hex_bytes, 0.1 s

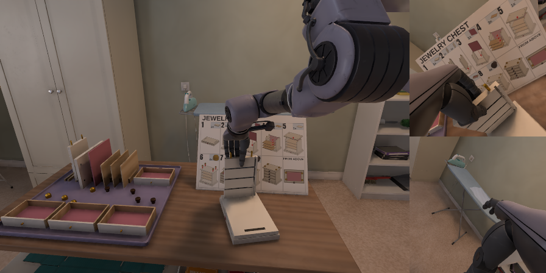R 611 139 1049, 4 99 11, -26 -10 96, 96, tips 15 -37 107, 29 132 104, 5 133 105, -19 133 102, -45 125 81. L 113 341 686, 3 100 0, -4 0 -100, 6, tips 15 -34 124, 21 -56 125, 5 -54 125, -11 -51 122, -29 -51 110. Base. Camera 1329, -1 35 94, 100 2 0

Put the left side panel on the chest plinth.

8008008008008008000008008008008008008008008008008008008008008008007FD801811800800800FFF7EF89884D8077AA8288007D68187FF7DD815800800800800800800
